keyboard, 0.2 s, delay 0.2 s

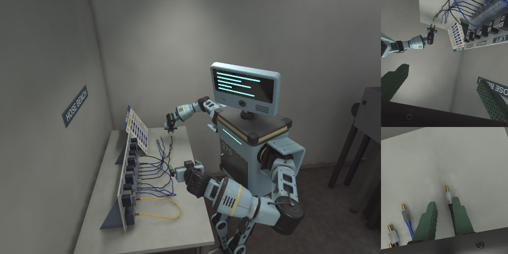R -168 1024 1752, -8 87 48, 99 2 13, 25. L -25 634 795, -28 33 90, -96 0 -29, 110. Base. Camera 1085, 0 49 87, 100 -1 0

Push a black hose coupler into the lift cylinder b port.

R> d1 f13 w4
